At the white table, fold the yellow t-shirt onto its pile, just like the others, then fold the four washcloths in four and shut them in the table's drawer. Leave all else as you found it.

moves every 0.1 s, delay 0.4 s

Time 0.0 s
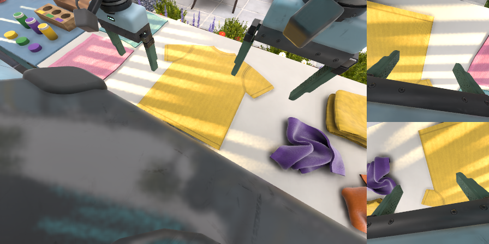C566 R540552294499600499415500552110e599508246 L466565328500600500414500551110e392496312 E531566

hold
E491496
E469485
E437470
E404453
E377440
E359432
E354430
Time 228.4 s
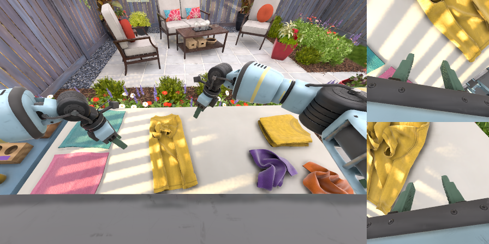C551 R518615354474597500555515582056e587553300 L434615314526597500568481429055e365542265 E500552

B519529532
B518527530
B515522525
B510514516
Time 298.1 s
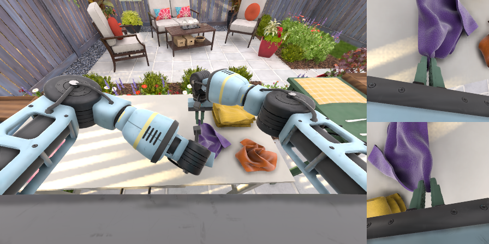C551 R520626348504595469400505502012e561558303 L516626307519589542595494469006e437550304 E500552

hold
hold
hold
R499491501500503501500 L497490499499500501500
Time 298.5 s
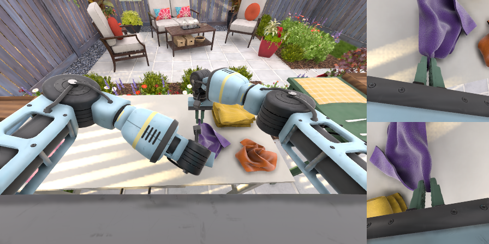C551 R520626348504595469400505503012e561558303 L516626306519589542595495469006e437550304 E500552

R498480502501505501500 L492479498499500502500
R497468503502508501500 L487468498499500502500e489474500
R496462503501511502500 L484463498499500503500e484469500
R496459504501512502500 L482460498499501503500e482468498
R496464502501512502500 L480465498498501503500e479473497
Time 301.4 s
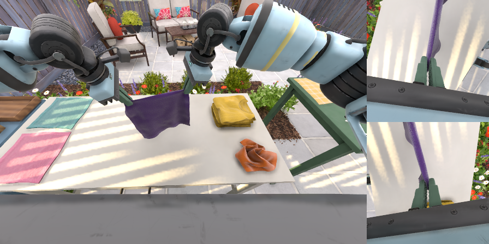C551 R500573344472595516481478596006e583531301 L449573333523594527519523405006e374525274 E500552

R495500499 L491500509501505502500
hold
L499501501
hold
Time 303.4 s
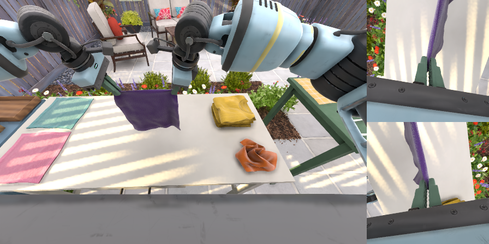C551 R491572342474593525500474597006e577528302 L439572342525594525500526403006e373527273 E500552

hold
hold
hold
hold
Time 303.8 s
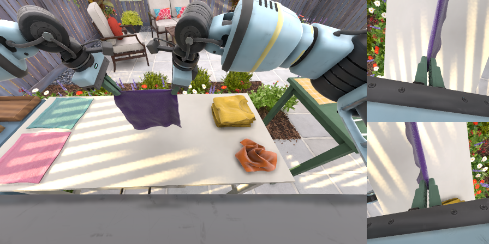C551 R491572342474593525500474597006e577528302 L439572342525594525500526403006e373527273 E500552

hold
hold
hold
hold
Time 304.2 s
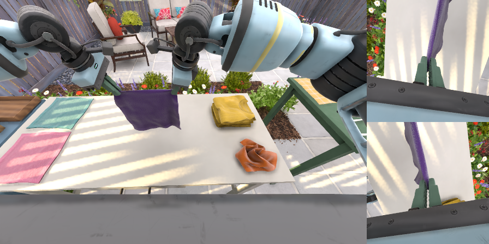C551 R491572342474593525500474597006e577528302 L439572342525594525500526403006e373527273 E500552

hold
hold
hold
hold
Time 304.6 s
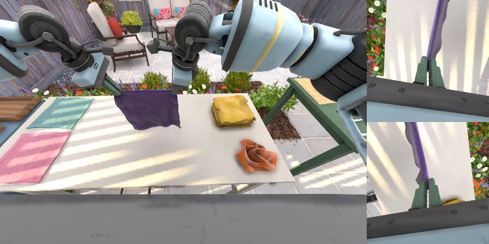C551 R491572342474593525500474597006e577528302 L439572342525594525500526403006e373527273 E500552

hold
hold
R498506506501500499500 L496505506501499501500
R494512512502500499500 L493511512
R490519515503500499500 L491519514502500501500
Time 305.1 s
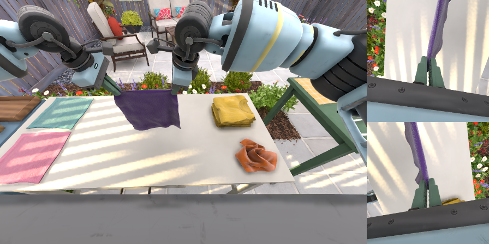C551 R491572342474593525500474597006e577528302 L439572342525594525500526403006e373527273 E500552

R489523514503500499500 L490524513503500501500
R490526507503500499500 L490526507504500500500
R491527498504500499500 L492526499504500500500
R493526489 L493525489503500500500e490507488
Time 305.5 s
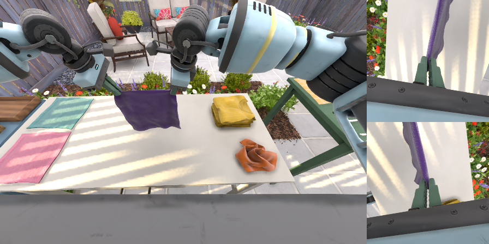C551 R489575345475593526500473596006e574531303 L437575345525593526500527404006e373529273 E500552

R495526482502500500500 L494525482502500500500
R496525479502500500500 L496524479502500500500
R497525478501500500500 L497525477
R497521477 L497521477
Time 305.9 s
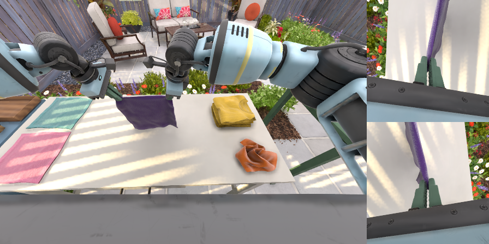C552 R485587346476592531500468595006e571536304 L433586346524592531500532405006e370534270 E500552

R498520476e502505500 L497519476
R499519474 L498518474
R499518474 L498518473
R500518473 L499518474
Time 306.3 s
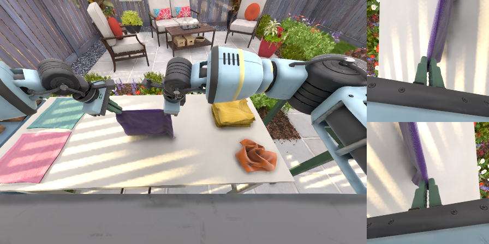C551 R483597338476591533500466594006e571541304 L431597337524591533500534406006e365538264 E500552

R500518474499500500500 L499519474499500500500
R500519474 L500518474
R500518473498500500500 L500518473498500500500
R500517472 L499516472
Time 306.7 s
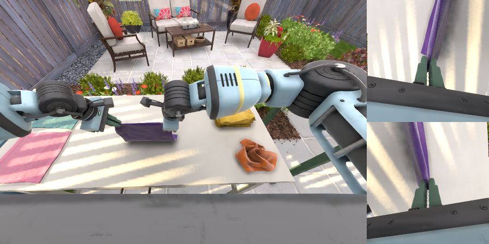C551 R482606326476591533500466594006e571544305 L431605326524591533500534406006e361542257 E500552

R501515472498500500500 L499514472498500500500
R501512471496500500500 L500512471496500500500
R500510469494500500500e496505500 L500510470494500500500
R500509468492500499500 L499508468492500500500
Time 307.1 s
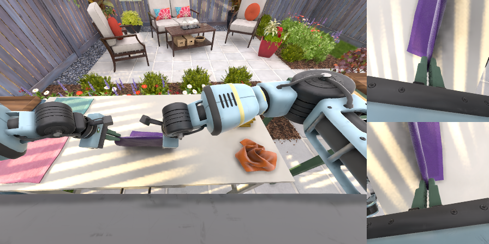C551 R482614315475592531500468595006e571549304 L431613314524592531500532405006e358545251 E500552

R500506469492500499500 L499507468492500500500
R501504473494500500500 L500505473494500501500
R501503480496500500500 L500502481495500501500
R501502490497500500500 L500501490
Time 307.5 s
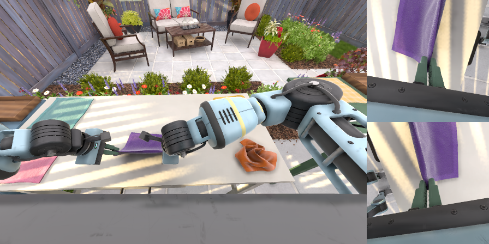C551 R482619301475594525500474597006e569552304 L431618301524594525500526403006e356546245 E500552

hold
L499500500
hold
hold
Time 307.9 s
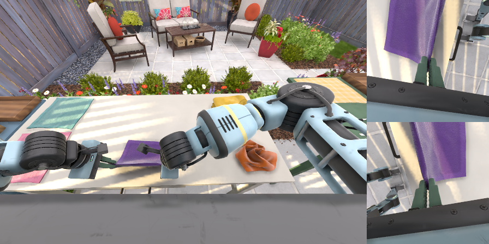C551 R482621291476595517500482598006e568555304 L431620291524596517500518402006e355547242 E500552

R501498503497501500500 L500498505497501500500e502494509
R502496507494501500500 L501496511494501500500e504492517
R502495513491502500500 L501495518491502501500e508496525
R502495516489503500500 L501497521488503501500e511496531
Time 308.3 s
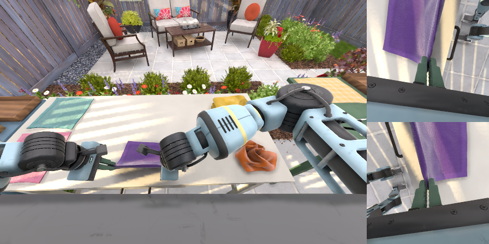C551 R482621291475595517500483598006e568555304 L431620291524596517500517402006e355547241 E500552

R502498518488503500500 L501499523487503501500
R502500519488502500500 L502500523488503501500
R502504521489501500500 L502504523490502501500
R502509523489500500500 L501509523490500501500
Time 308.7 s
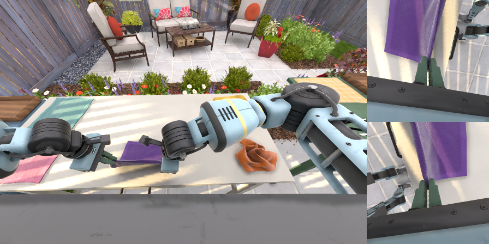C551 R483619296476597506503495600006e571554304 L431618297524597504497504400006e358544251 E500551

R501513523490500501500 L500513522490500501500
R501515522491500501500 L501515521491500501500
R501516519491500500500 L501516518492500501500
R501516517492500500500 L501516517492500501500
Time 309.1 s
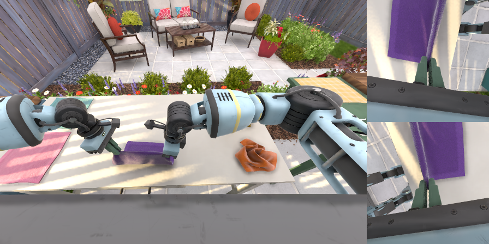C551 R484620305475596489505512599006e573557303 L432620308524596487495488401005e365544265 E500552

R501516516493500500500 L500516515493500501500
R501517515493500500500 L500516514494500500500
R501517512493500500500 L500517512494500500500
R501516510494500500500 L501517510494500501500e518508515
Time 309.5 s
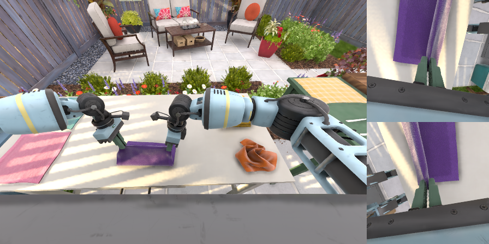C551 R484627313475594477505525597006e570563302 L433626316523594474495474404005e373547276 E500552

R501516508496500500500 L501516508496500501500
R500515506 L500514506498500501500
R500512504499500500500 L500512503498500500500
R500507502 L500508502
